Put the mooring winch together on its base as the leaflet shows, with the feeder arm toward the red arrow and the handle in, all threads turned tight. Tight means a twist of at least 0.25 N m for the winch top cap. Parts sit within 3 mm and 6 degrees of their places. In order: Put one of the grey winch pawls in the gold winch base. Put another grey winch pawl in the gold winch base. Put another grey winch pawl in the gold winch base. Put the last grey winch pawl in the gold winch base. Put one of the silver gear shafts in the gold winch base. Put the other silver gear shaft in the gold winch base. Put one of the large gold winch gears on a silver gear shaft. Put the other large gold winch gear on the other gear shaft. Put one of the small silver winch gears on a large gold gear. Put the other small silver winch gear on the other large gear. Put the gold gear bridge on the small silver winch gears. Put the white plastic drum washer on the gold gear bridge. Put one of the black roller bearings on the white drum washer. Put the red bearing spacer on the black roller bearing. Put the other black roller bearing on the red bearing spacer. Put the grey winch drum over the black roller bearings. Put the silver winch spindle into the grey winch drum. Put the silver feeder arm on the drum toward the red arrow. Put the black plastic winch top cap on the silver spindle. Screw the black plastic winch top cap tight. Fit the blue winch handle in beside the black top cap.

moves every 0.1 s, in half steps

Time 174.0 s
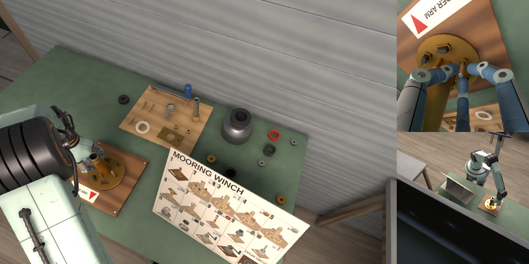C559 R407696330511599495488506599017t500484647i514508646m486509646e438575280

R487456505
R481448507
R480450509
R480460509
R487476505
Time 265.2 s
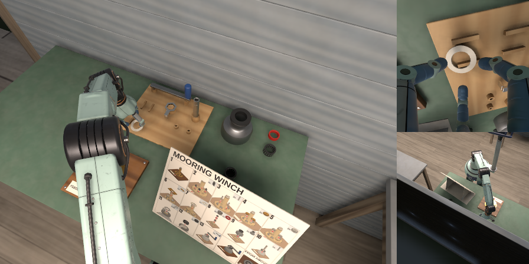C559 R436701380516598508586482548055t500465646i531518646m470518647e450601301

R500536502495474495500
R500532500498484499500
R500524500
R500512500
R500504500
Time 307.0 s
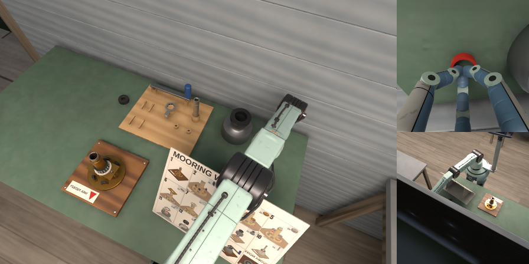C559 R578707363504600506457496590000t500493647i506504648m494504648e527621291

R501480504t500500498i496498496m504498496
R502464508t500483500i513507499m487508499
R501474506t500475500i525515499m475514499
R500492502t500474500i525515500m475514500
Rt500483499
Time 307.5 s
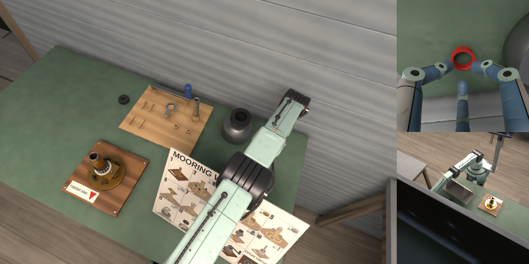C559 R579701365504600506457496590041t500471647i524514647m476514647e527621291

Rm492505500
Rt500497500
R500510500i501500500
R500532500
R500546500
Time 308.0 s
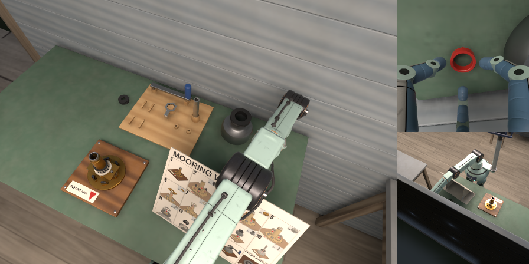C559 R579704365504600506457496590058t500463647i532518646m468518646e527623292

R500546500
R500534502
R500518500
R500504500
hold
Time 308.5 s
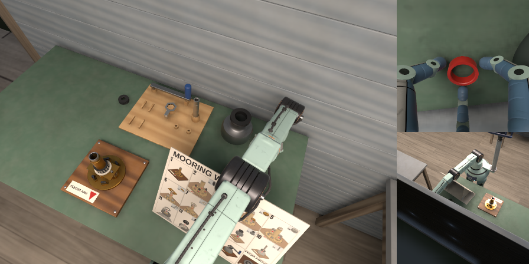C559 R578712365504600506457496590058t500463647i532518646m468518646e527629292

hold
Rt500505500i496498500m504498500
hold
Rt500505500i496498500m504498500
Rt500505500i496498500m504498500
Rt500505500i496498500m504498500
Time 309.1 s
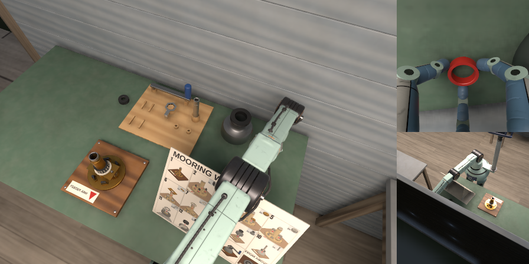C559 R578712365504600506457496590047t500470647i527516646m473516646e527629292

Rt500505500i496498500m504498500
Rt500501500i500499500m500499500
Rt500503499i496497499m504497499
Rt500507498i491495497m509495497
Rt500509496i488493495m512493495
R500494500i489494496m511494496
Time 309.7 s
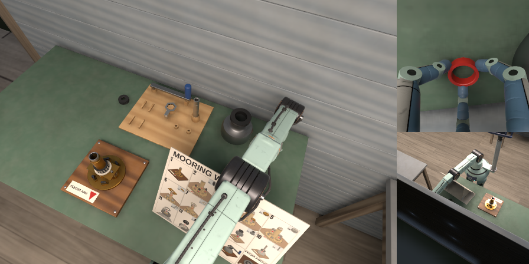C559 R578712365504600506457496590042t500472646i525515646m475515646e527629292

R500480500t500508497
R500472500
R500470500
R500478500m510494496
R500488500
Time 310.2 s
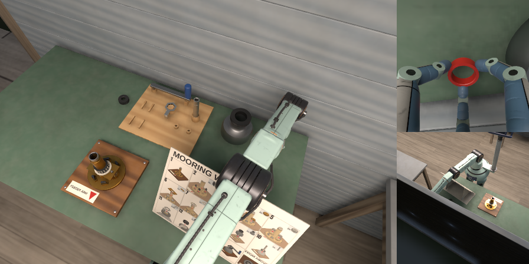C559 R578705365504600506457496590042t500472646i525515646m475515646e527624292

hold
hold
R481478496498494500500
R456452490498488500500
R439432484500482498500
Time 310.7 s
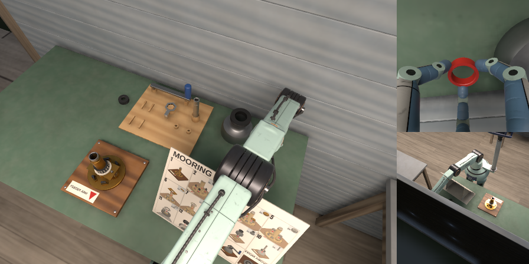C559 R572698363504600506451497587042t500472646i525515646m475515646e524613291

R430424482498478500500
R426418481498478500500
R426422481498478500500
R421426480498478500500
R417432478496476501500
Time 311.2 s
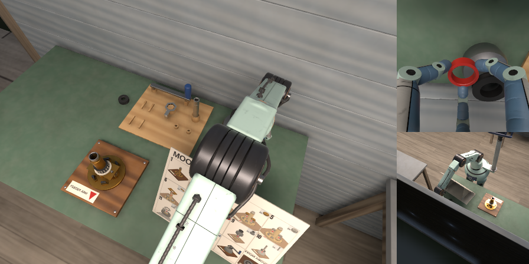C559 R551677358503600506434498575042t500472646i525515646m475515646e512583285

R411436478496476501500
R407444479499476502500
R404452477499476502500
R402458476496476501500
R397466475496474501500
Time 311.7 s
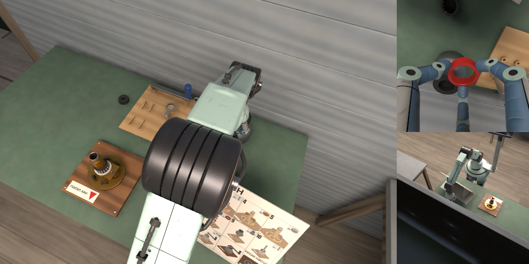C559 R525664352502600505419499558042t500472646i525515646m475515646e498564276

R393474474499474502500
R393484474499476502500
R395490473498478500500
R394496476498478500500
R394498476499478502500
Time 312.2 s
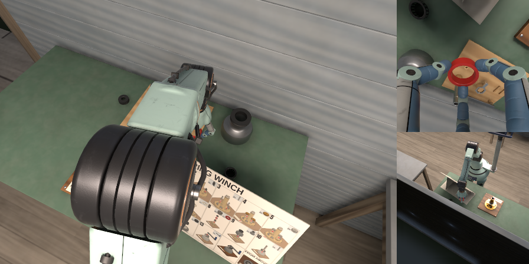C559 R496660345501600505408499538042t500472646i525515646m475515646e485555267

R393500474499478502500
R393500474499478502500
R393500474499478502500
R393500474500478502500
R395500473500478502500
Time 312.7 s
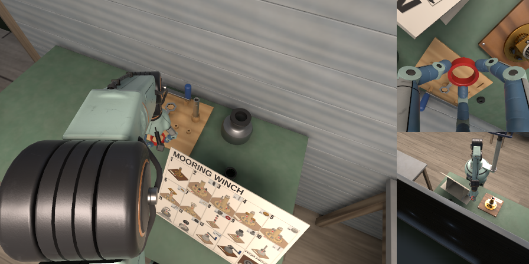C559 R466660337500600505402499518042t500472646i525515646m475515646e475550262

R395500473498478500500
R393500474498476500500
R391500474500476502500
R391500472500478502500
R393500474499478502500
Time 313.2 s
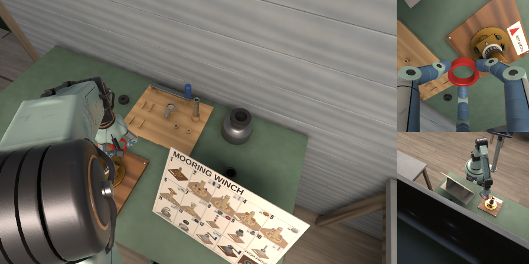C559 R437660330499600504400499497042t500472646i525515646m475515646e465549259

R396500475499478502500
R399504474500480502500
R428518482500486502500
R458530489500490502500
R483524496
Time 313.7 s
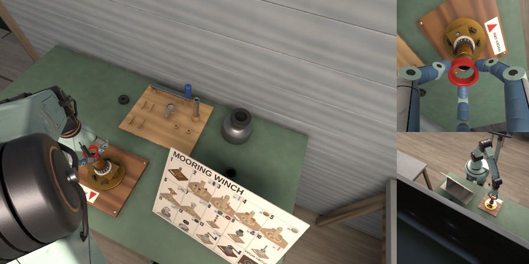C559 R417665325498600504402499482042t500472646i525515646m475515646e456552261

hold
Rm509493497
hold
R500502500
R500514502499500502500
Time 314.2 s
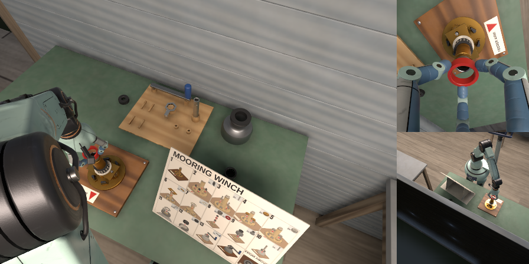C559 R417665325497600504402498482042t500472646i525515646m474514646e456552261

R502528501497500505500
R502532500
R500526500
R498524500
R500526500
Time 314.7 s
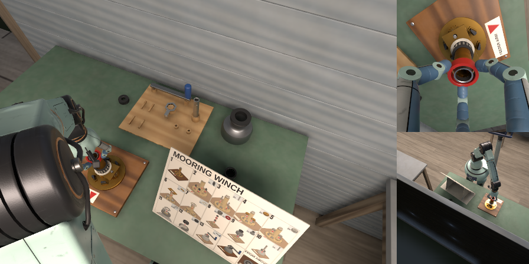C559 R417673325495600503402496482042t500472646i525515646m474514646e454555265

R500536500
R500548500m511495496
R500554500
R500550500
R502530500
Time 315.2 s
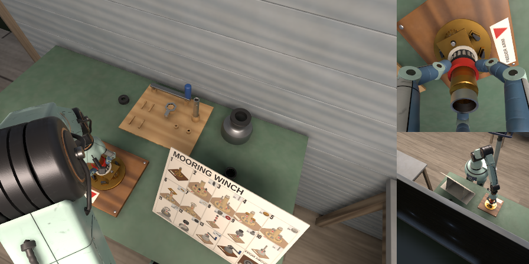C559 R417686325495600503402496482042t500472646i525515646m475515646e451560271

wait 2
Rt500506498i492495497m508495497
R500500500t500502499i497498499m503498499
Rt500499500i501500500m499500500
Rt500497500i503501500m497502500
Rt500495500i504502500m496503500
Rt500492500i506503500m494504500
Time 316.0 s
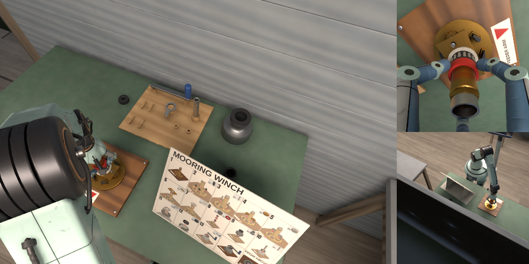C559 R417686325495600503402496482048t500469646i528516646m472516646e451560272

Rt500494500m496502500
Ri503501500
hold
hold
R500470500
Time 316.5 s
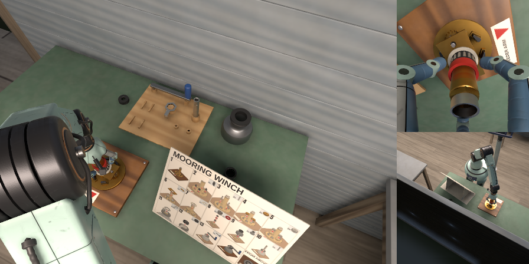C559 R417685325495600503402496482058t500463646i532518646m468519646e451560272

R500438500
R501412498
R506406501
R534428513
R566456526498504500500
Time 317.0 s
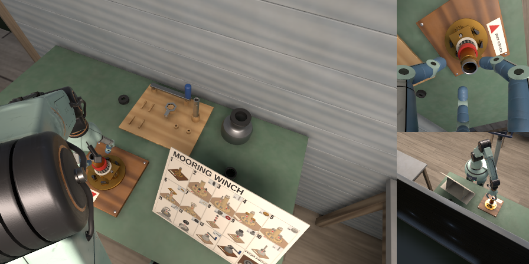C559 R422664327495600503402496483058t500463646i532518646m468519646e457552262

R587480537498506499500
R596494539500504498500
R597502539500504498500
R597500539500506498500
R600500540500506498500
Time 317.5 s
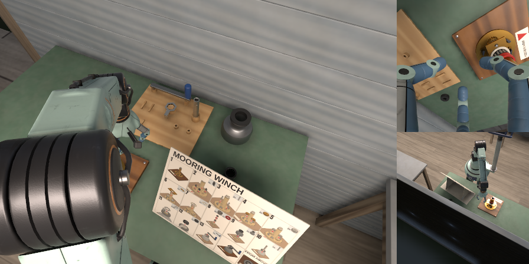C559 R449663338495600502401496488058t500463646i532518646m468519646e467552264

R600500540500506498500
R598500541499506496500
R599502538499506496500
R601502538500506498500
R600504534500506498500
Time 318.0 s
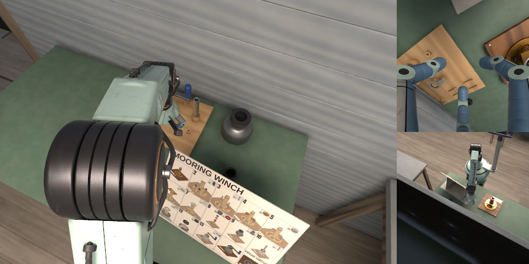C559 R476663348496600501400497493058t500463646i532518646m468519646e477556271

R600508530500506498500
R600514522500506498500
R602520513501506496500
R601526503501506496500
R598534487500506498500
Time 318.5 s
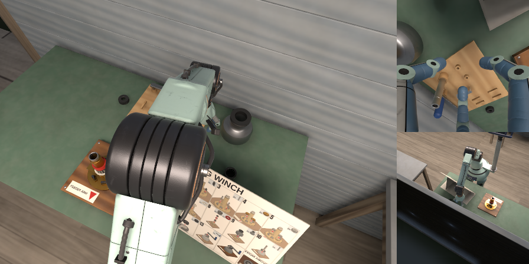C559 R504668352498600501400498499058t500463646i532518646m468519646e488562276

R593544474500508498500
R581552460500508498500
R572556448500506498500
R564556442499504496500
R561560438499504496500
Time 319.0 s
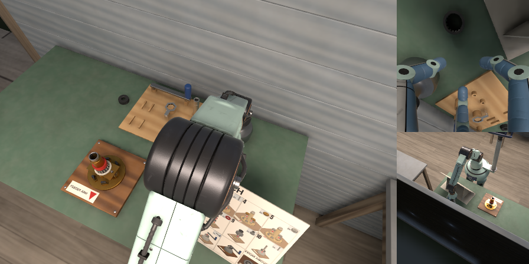C559 R525683338499600500400499505058t500463646i532518646m468519646e498565276

R558562439500506498500
R555562444500506498500
R538558462
R517550484
R504532493
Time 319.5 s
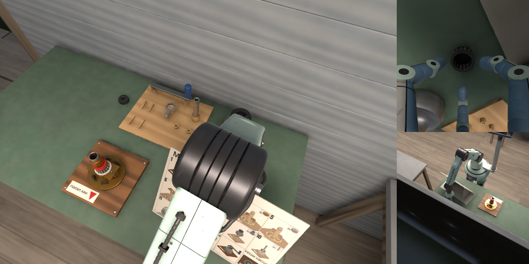C559 R535699328500600500400500508058t500463646i532518646m468519646e506570277

hold
hold
hold
R499518504500502500500t500499500i501501500
R499534506
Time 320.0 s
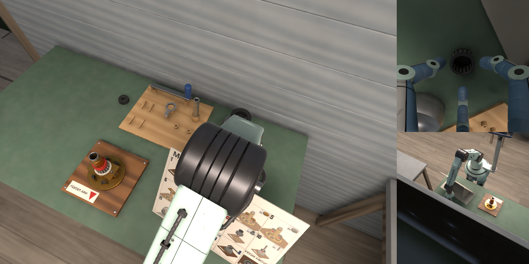C559 R535702328500600500400500509059t500463646i533518646m468519646e507571278

R499538504
R500536502
R500534500
R500528500
R500518500
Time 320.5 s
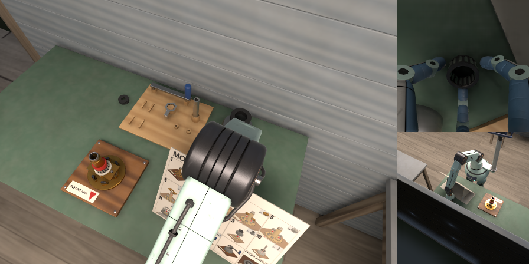C559 R535710328500600500400500509060t500462646i533519646m468519646e509577282

hold
hold
hold
Rt500504500i496498500m504498500
hold
Rt500504500i496498500m504498500
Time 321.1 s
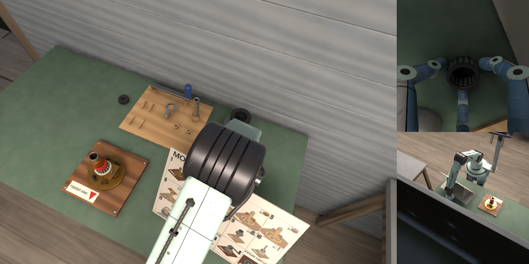C559 R535711328500600500400500509053t500466646i530517646m471517646e509578283

Rt500504500i496498500m504498500
Rt500504500i496498500m504498500
Rt500504500i496498500m504498500
Rt500504500i496498500m504498500
Rt500499500i500499500m500499500
Rt500503499i494496498m505497498
Rt500508498i489493496m510494496
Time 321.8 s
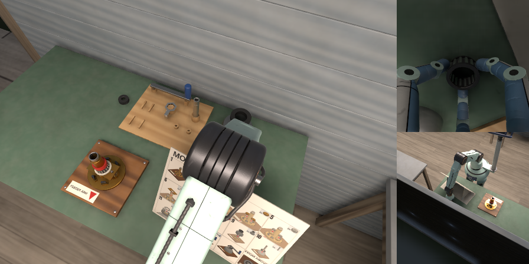C559 R535711328500600500400500509045t500469646i527515647m474515647e509578283

Rt500512496i486492494m514492494
hold
R500492500
R500478500
R500470500t500510497
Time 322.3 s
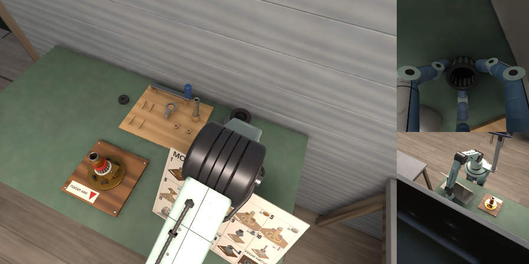C559 R535708328500600500400500509042t500471646i525515646m475514646e509576282

R500472500
R500480500
R500490500
hold
hold
hold
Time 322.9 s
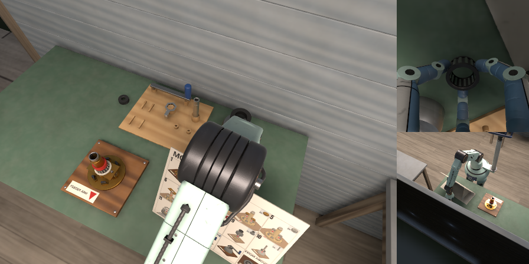C559 R535704328500600500400500509042t500471646i525515646m475514646e508574280

R476484512500494500500
R452466524500488500500
R434452532500482500500
R424444536500480500500
R421440539500478500500
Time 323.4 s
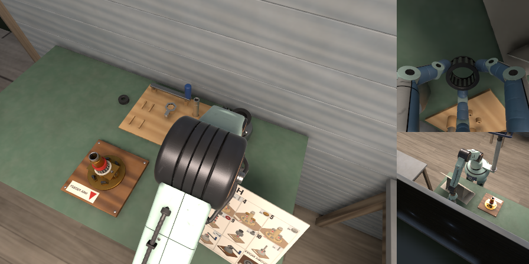C559 R522694335500600500400500496042t500471646i525515646m475514646e499568279

R419440542500478500500
R421442541500478500500
R419440540500478500500
R418442538500478500500
R416444534499478502500
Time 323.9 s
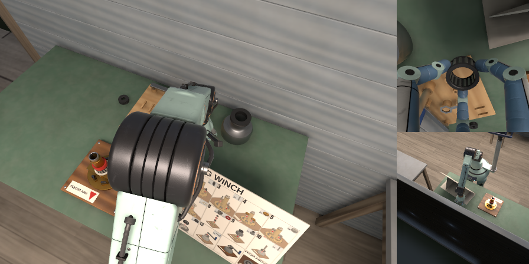C559 R500678346501600501403502475042t500471646i525515646m475514646e487563277

R412448527499478502500
R409450522500476500500
R406454512500474500500
R404460502500476500500
R400466493500476502500
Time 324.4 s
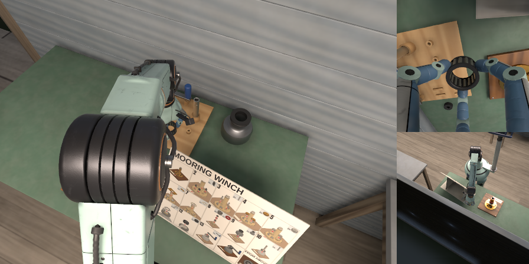C559 R474665351502600500411502454042t500471646i525515646m475514646e475559275

R397472481500474502500
R400480470500474500500
R401486462500476500500t500510496i488492495m513494495
R405492453500478500500
R408496448498478500500
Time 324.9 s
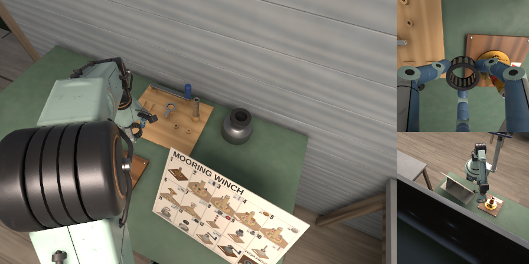C559 R447660343502600501425502434042t500471646i525515646m476514646e465555268

R407500446498478500500
R407500446500478502500
R409500445500478502500
R416504450498480500500
R436518464498486500500
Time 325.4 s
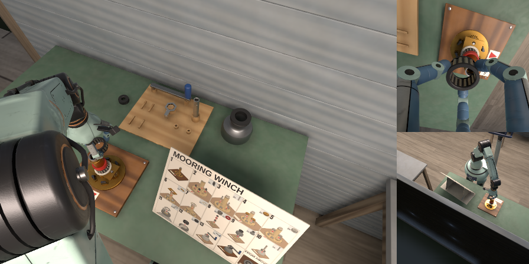C559 R422660328502600502440503420042t500471646i525515646m476514646e457552262

R462530478498492500500
R486522491
hold
R500500500500500502500
hold
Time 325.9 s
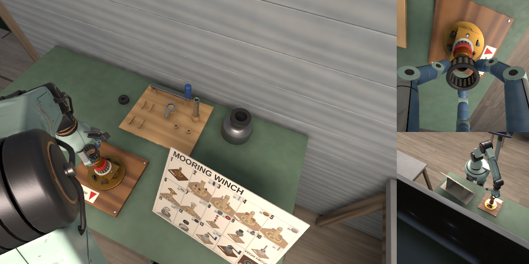C559 R416664325502600501443502418042t500471646i525515646m476514646e454553263

hold
R499514502
R499528504499500502500
R499528504
R500524502
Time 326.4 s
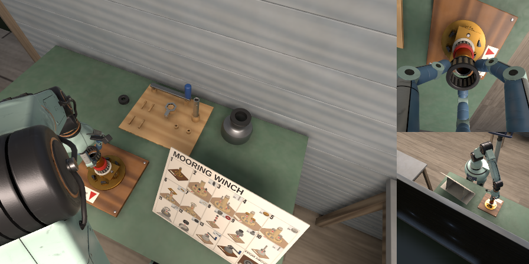C559 R416669326501600500443500418042t500471646i525515646m476514646e453555265

R500522500
R500522500
R500526500
R500530500m512492495
R500538500
